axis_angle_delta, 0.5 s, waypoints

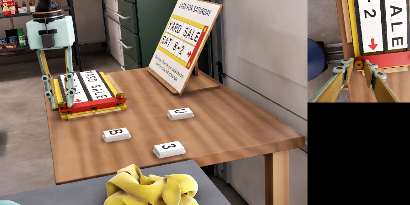R 624 56 56, 1 0 -100, 97 -25 1, 34. Camera 587 -1341 456, 21 93 -30, 96 -25 -9

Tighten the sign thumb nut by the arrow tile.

position: 0.0 0.0 -0.1; rotation: 0.32 0.58 -0.74 0.2; gripper: 0.0
